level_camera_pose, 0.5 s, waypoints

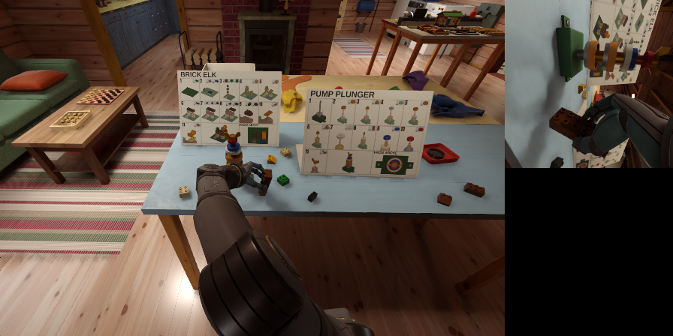R 37 485 478, 76 65 6, 1 -10 100, 27, tips 13 18 104, 20 58 106, 6 58 105. Base. Head -5 42. Camera 1344, 0 67 74, 100 0 0
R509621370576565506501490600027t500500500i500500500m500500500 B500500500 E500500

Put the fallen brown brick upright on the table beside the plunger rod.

R499621369538592508536478591013t501511498i499495499m500495498
